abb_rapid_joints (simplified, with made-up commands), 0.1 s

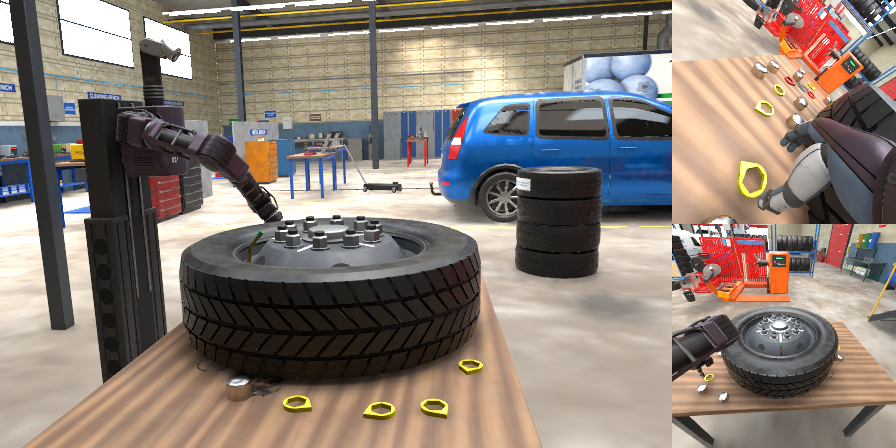R joints 78 17 -125 94 27 -56 107, 499 -4 71, 0 0 -100, 99 12 0, 62, tips 13 2 104, 20 76 105, 5 77 105, -8 34 56, -18 33 50. Torso joints 698. Base. Camera 1026 -1646 463, -22 96 -17, 98 22 -3
MoveAbsJ [78.5,16.6,-125.4,93.7,27.3,-55.5,107.0], v10, fine, tool0;
g_MoveTo 61.9;
Set_thumb [12.7,2.0,104.5];
Set_index [19.6,76.2,104.9];
Set_middle [5.2,76.8,105.3];
Set_ring [-8.2,33.8,55.9];
Set_little [-18.1,32.9,49.8];
Set_torso [698.3];
Set_base [0.0,0.0,0.0];

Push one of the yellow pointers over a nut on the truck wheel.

MoveAbsJ [77.1,16.3,-125.4,92.0,26.5,-54.7,106.9], v80, fine, tool0;
Set_thumb [12.8,2.1,104.1];
Set_middle [5.1,77.0,105.3];
Set_ring [-8.2,33.8,56.1];
Set_little [-17.3,32.6,50.4];
